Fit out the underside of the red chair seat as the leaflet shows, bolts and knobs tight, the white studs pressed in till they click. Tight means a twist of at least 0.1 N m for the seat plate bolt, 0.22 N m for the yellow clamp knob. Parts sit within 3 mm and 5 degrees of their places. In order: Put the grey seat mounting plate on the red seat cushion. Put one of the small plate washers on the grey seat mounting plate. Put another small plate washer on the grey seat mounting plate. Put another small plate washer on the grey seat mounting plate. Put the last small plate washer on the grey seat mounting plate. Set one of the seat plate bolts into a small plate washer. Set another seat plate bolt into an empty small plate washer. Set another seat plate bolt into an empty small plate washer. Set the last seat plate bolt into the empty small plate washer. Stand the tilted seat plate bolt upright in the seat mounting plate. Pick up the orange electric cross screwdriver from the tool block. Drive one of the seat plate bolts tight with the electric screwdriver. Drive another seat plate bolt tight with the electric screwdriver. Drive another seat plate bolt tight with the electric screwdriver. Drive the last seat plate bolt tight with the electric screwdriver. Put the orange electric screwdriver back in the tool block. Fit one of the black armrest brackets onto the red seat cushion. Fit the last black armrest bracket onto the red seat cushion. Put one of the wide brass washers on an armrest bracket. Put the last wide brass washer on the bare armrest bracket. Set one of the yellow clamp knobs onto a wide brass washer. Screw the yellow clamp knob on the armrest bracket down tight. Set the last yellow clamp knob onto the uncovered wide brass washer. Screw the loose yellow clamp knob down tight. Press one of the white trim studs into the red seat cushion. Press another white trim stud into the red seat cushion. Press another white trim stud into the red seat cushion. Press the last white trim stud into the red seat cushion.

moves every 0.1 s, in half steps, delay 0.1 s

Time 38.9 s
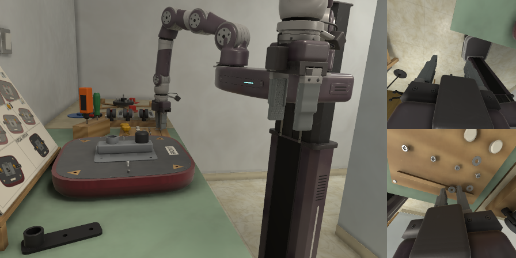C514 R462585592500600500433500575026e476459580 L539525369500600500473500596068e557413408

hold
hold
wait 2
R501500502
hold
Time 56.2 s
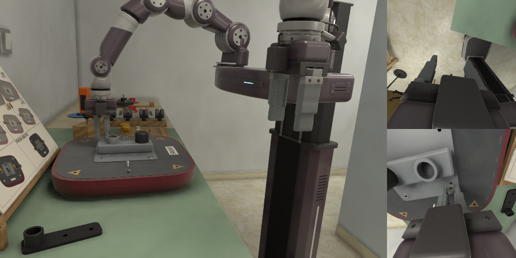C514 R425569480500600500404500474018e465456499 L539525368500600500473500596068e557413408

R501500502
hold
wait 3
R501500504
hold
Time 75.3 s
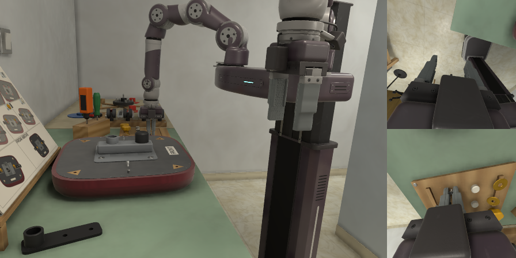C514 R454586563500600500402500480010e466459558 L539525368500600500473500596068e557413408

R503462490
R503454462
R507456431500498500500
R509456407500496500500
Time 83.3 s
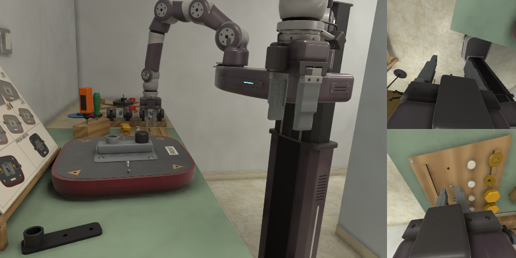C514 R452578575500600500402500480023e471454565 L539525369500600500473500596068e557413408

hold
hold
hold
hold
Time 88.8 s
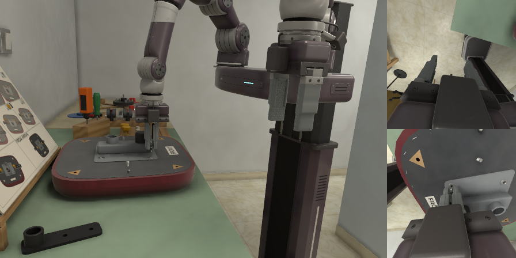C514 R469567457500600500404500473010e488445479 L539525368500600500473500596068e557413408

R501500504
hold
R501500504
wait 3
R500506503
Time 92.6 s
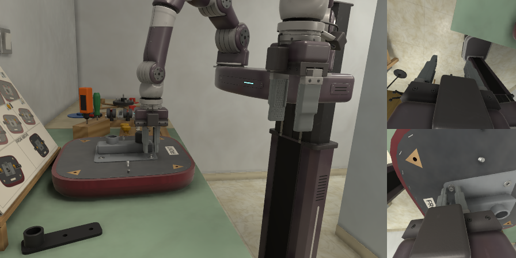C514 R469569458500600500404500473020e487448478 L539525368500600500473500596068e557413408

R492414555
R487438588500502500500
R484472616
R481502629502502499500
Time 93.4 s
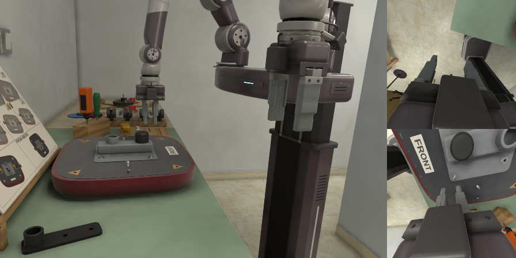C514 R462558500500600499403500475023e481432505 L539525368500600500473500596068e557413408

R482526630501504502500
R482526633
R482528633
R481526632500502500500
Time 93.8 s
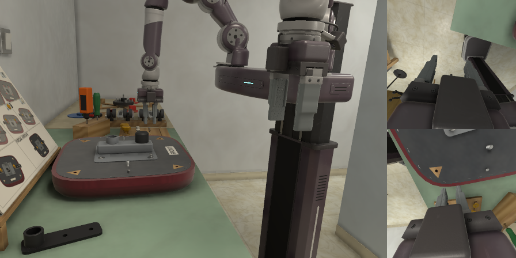C514 R458564527500600500403500476023e473436525 L539525368500600500473500596068e557413408

R481526632
R482526633503502500500
R483526635503502500500
R483526632
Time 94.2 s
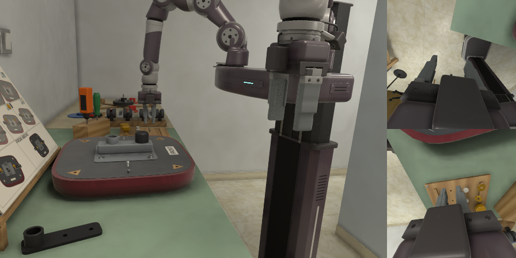C514 R453570559500600499402500478023e471445553 L539525368500600500473500596068e557413408

R483526628503502500500
R485524618
R489522597503502500500
R493522566
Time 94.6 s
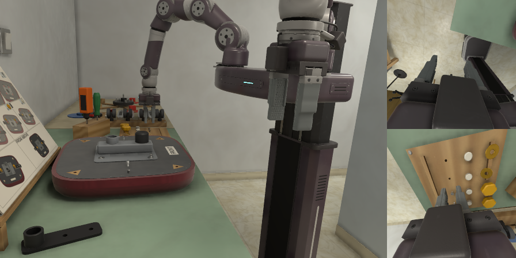C514 R449576583500600499402500479023e473453568 L539525369500600500473500596068e557413408

R497520535
R500516513
R500508503
hold
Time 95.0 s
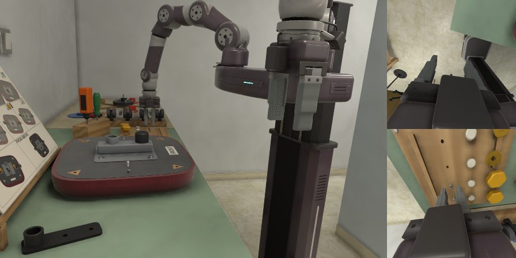C514 R449579588500600500402500479023e473458571 L539525369500600500473500596068e557413408

R503500500
hold
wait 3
R502498496
hold
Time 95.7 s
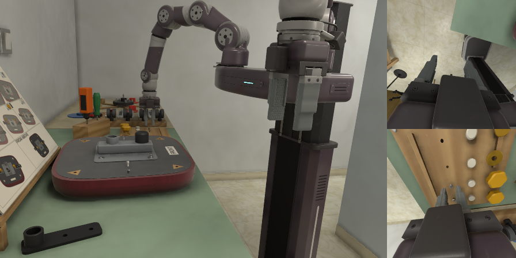C514 R449580588500600500402500479023e473458571 L539525369500600500473500596068e557413408

R503498498
hold
hold
R503512500
R503526500
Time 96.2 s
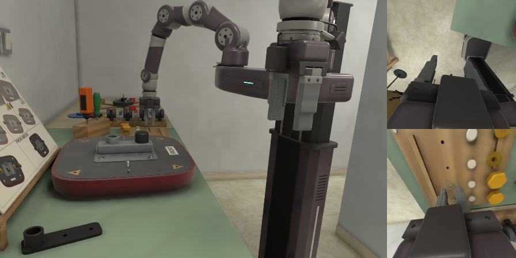C514 R449580587500600501402500479023e473459571 L539525369500600500473500596068e557413408

R503530500
R501526502
R501514502
R503504500
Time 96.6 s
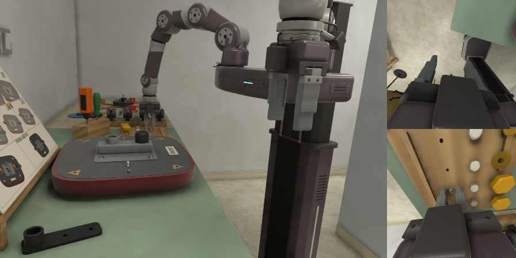C514 R449586587500600500402500479023e472463572 L539525369500600500473500596068e557413408

hold
R502498499
R502498499501502502497
hold
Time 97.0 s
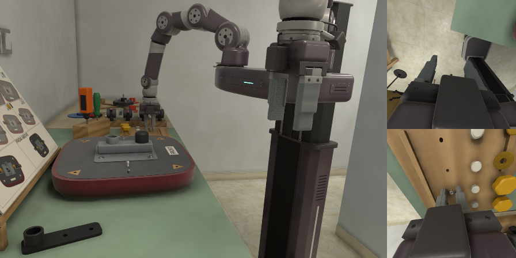C514 R449586587500600500402500479023e472464572 L539525369500600500473500596068e557413408

R502498499500500500497
hold
R501498502498500501497
hold
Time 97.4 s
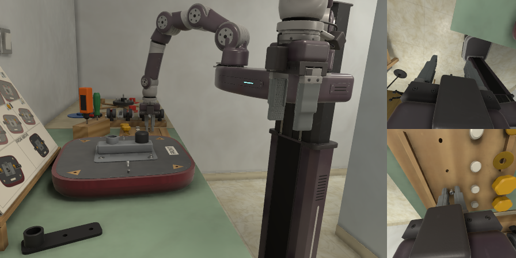C514 R449586587500600501402500480014e472464572 L539525369500600500473500596068e557413408

R502498499500500500497
hold
R502498499500500500497
hold
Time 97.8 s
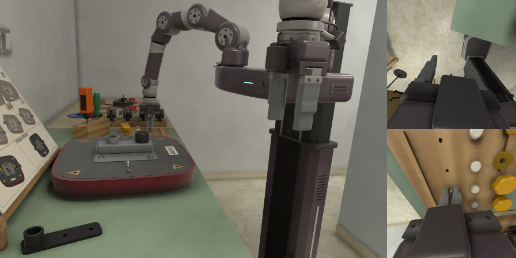C514 R449586587500600500402500480011e472464572 L539525369500600500473500596068e557413408

hold
hold
R502476499
R500454490
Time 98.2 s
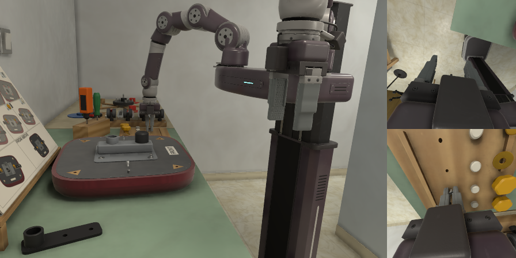C514 R449585587500600500402500480010e472462572 L539525369500600500473500596068e557413408

R492452453
R484462414500498500500
R479470388
R476474377500498500500
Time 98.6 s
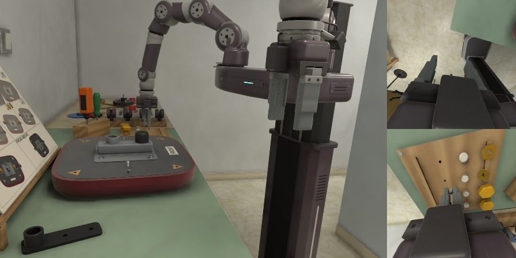C514 R446576572499600501402500479010e469453560 L539525369500600500473500596068e557413408

R475476373
R476476372497498500500
R476476372497496500500
R476476374
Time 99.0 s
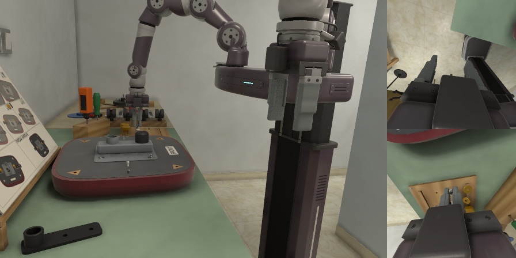C514 R440572548499600501403500478010e466449545 L539525368500600500473500596068e557413408

R475476373
R473476371497498500500
R473480371497496500500
R475484370
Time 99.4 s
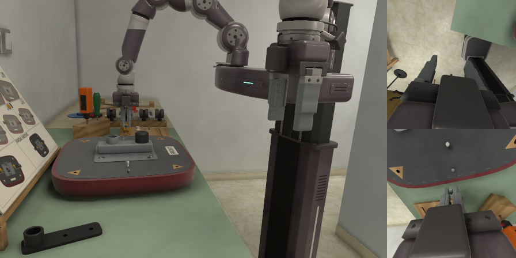C514 R434567517500600501403500476010e466446521 L539525368500600500473500596068e557413408

R473488371498498501500
R475492373
R475494380498498501500
R479496395
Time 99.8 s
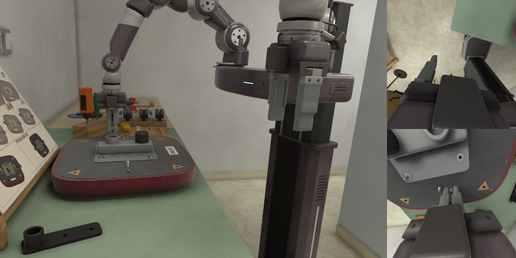C514 R428565490499600501403499474010e467450504 L539525368500600500473500596068e557413408

R485502425497498500500
R490508455
R497512480
R501510494
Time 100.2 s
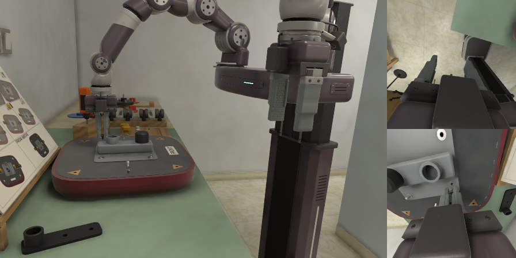C514 R426566478500600500404500473010e467455498 L539525368500600500473500596068e557413408

R500506500
hold
hold
hold
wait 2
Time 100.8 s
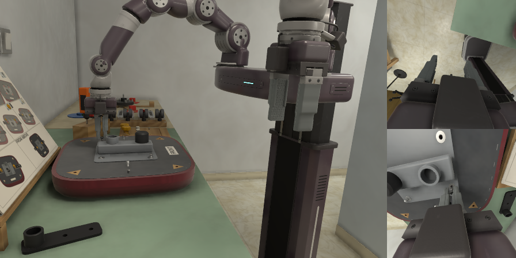C514 R426567478499600500404499473010e467456498 L539525368500600500473500596068e557413408

R501498504
hold
hold
hold
R501508502
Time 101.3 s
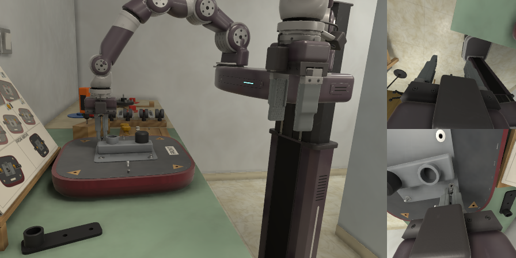C514 R426567478499600500404499473010e467455498 L539525368500600500473500596068e557413408

R501516502
R501516502
R500512503
hold
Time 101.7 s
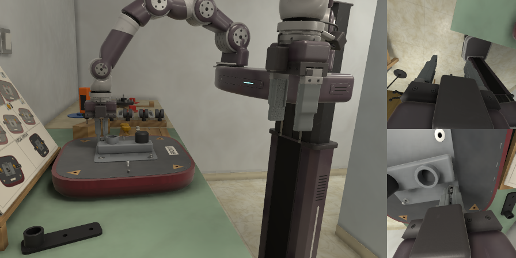C514 R426570478500600500404499473010e466458498 L539525368500600500473500596068e557413408

R501500502
hold
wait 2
R501502502
R501504502
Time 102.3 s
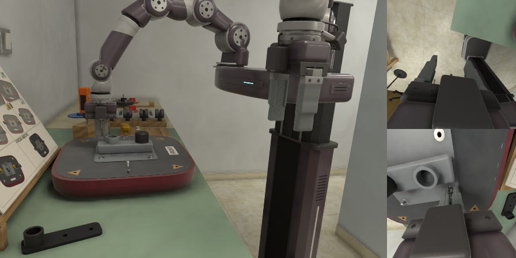C514 R426571478499600500404499473010e466459497 L539525368500600500473500596068e557413408

R501504502
R501502502
R501504502
R501508502
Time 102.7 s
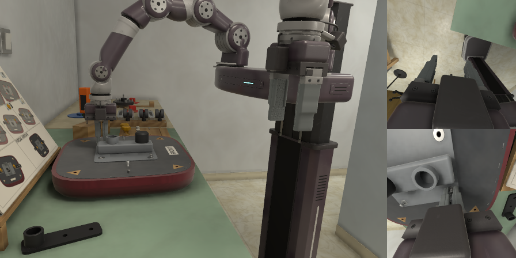C514 R426572478499600500404499473010e466460497 L539525368500600500473500596068e557413408

R502508503
R502506503
R501496502500500500500
hold
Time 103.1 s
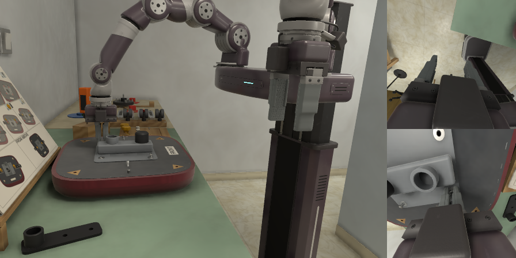C514 R426574478500600500404500473010e465461497 L539525368500600500473500596068e557413408

hold
hold
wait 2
R501496502500500500510
hold
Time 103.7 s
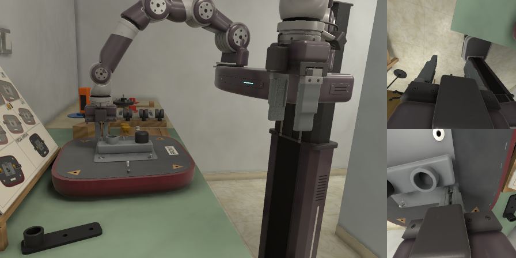C514 R426573478500600500404500473011e466461497 L539525368500600500473500596068e557413408

hold
hold
R501492507
R503478518
R509470541
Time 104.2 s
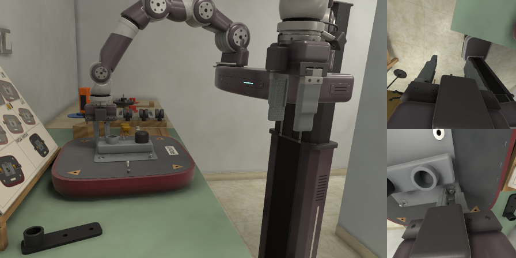C514 R426572479500600500404500473020e466460497 L539525368500600500473500596068e557413408

R514472573
R517482601500502500500
R521490618
R521498625
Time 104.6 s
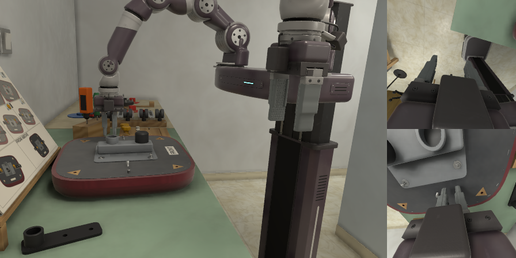C514 R429567496499600500403499474020e466452506 L539525368500600500473500596068e557413408

R522504627502502499500
R522508627502504499503
R522510627
R522512627
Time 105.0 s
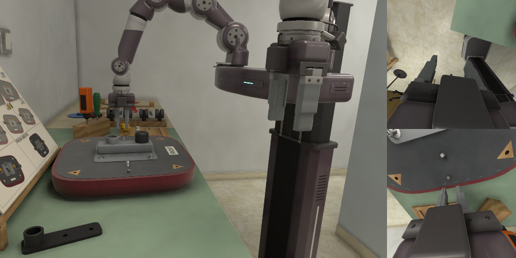C514 R434569526500600499403500476023e465448527 L539525368500600500473500596068e557413408

R522512627501502502500
R522510627
R524510626
R523512624503502500500
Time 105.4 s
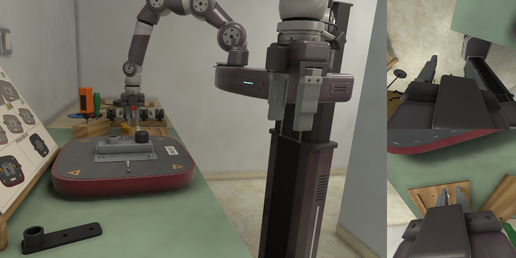C514 R438571553499600499403499477023e466449547 L539525368500600500473500596068e557413408

R521512625
R522510627502502499500
R522510627502502499500
R522510622503502500500
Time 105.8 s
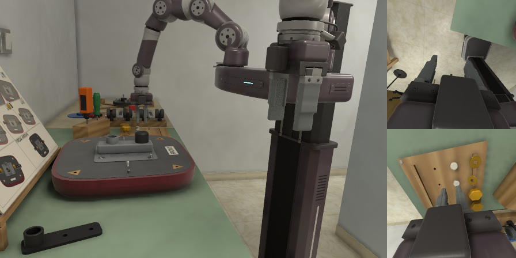C514 R442574576500600499402500478023e470452560 L539525368500600500473500596068e557413408

R520510611503502500500
R517510591
R511514560
R507516532
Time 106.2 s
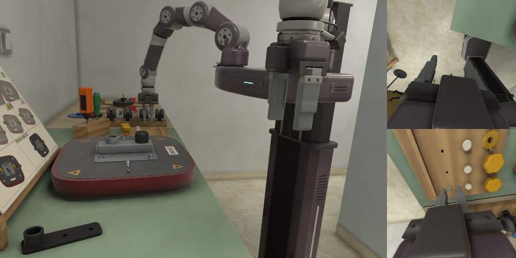C514 R446576597500600500402500479023e475458574 L539525369500600500473500596068e557413408

R503512513
R502508503
hold
hold
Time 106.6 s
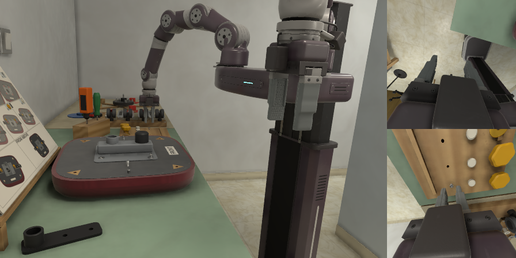C514 R447579600500600500402500479023e476462577 L539525369500600500473500596068e557413408

hold
hold
hold
R500498497
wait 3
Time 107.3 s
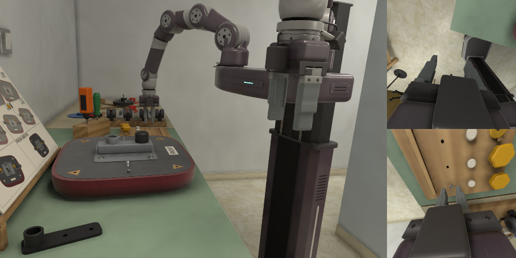C514 R447579600500600501402500479023e476462576 L539525369500600500473500596068e557413408

R503512500
R504528499
R502532499
R502528499
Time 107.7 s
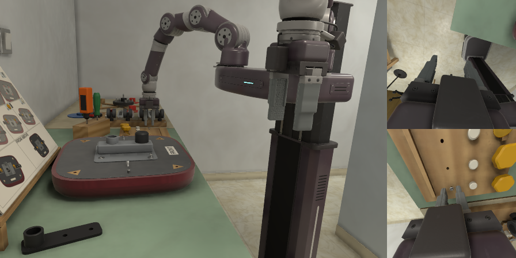C514 R447584600500600500402500479023e475466577 L539525369500600500473500596068e557413408

R502514499
hold
R502498499
hold
R503498500500502500497
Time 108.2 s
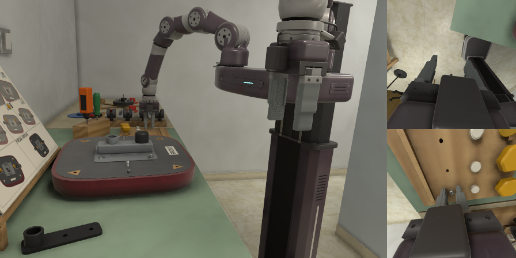C514 R447586599500600501402500479023e475468577 L539525369500600500473500596068e557413408

hold
R502498499500500500497
hold
R502498499500500500497
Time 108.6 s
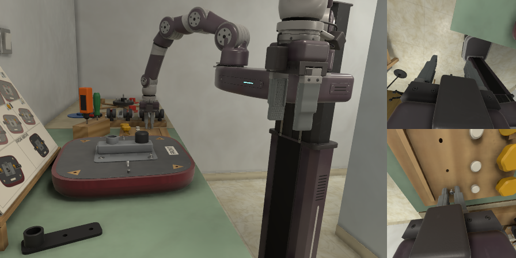C514 R447586599500600500402500480017e475468577 L539525369500600500473500596068e557413408

hold
R501498502500500500497
hold
R502498499498500501497
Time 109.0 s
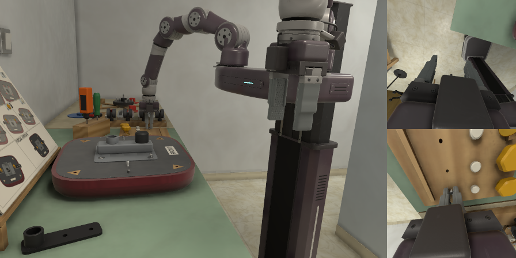C514 R447586600500600500402500480011e475468577 L539525369500600500473500596068e557413408

hold
R503498500501500502500
R503498500
R502498499500500500500
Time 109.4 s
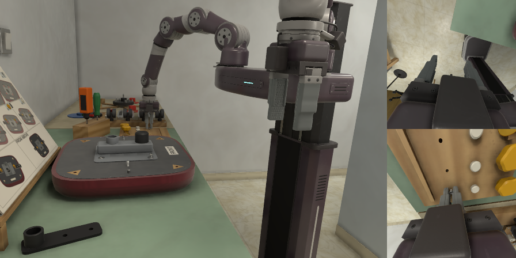C514 R447586600500600500402500480010e475468577 L539525369500600500473500596068e557413408

hold
hold
hold
R502476499
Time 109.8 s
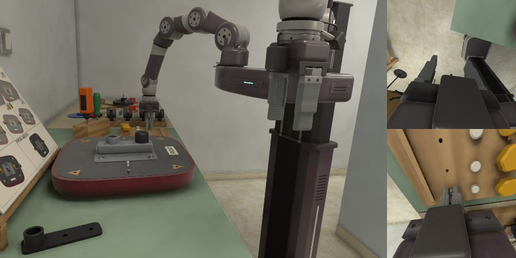C514 R447586600500600500402500480010e475468577 L539525369500600500473500596068e557413408

R501454489
R498450451
R495460412500498500500
R492468385
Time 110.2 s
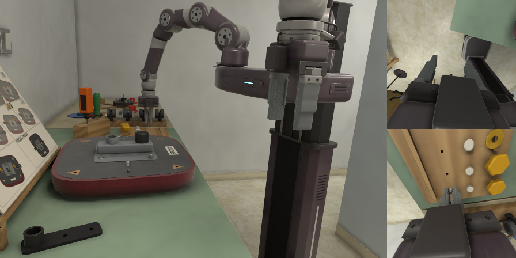C514 R446578593499600501402499480010e475461574 L539525369500600499473500596068e557413408

R490472373
R489474369499498498500
R489474369
R491474371497498500500
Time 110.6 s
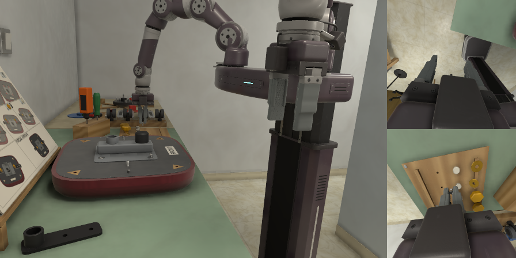C514 R443572566500600501402500478010e470451558 L539525368500600500473500596068e557413408

R492474369
R491474368498498501500
R491474368
R489474369497498500500
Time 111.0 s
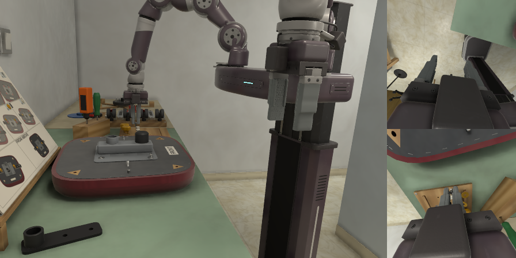C514 R441567538499600501403499477010e468445538 L539525368500600500473500596068e557413408

R489474369
R491474371499498498500
R489472372
R489474369497498500500
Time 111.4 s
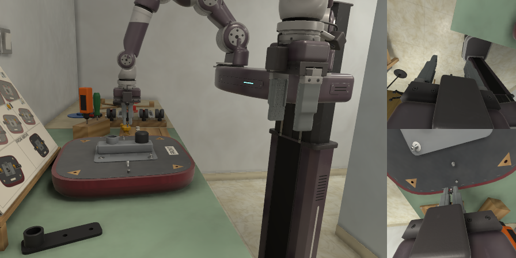C514 R438561507500600501403500476010e470441514 L539525368500600500473500596068e557413408

R489474369
R489474369497498500500
R488474370
R489480372498498501500
